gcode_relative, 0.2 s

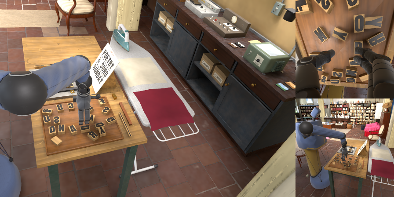R 696 -243 939, 1 12 -99, -9 -99 -12, 57, tips 0 -40 176, 15 39 178, -15 39 178. Base. Camera 506 -1172 1917, 40 65 -64, 91 -38 18

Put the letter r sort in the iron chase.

G91 G1 X1.4 Y-19.2 Z-5.3 A0.0 B-0.3 C4.0 S57.3
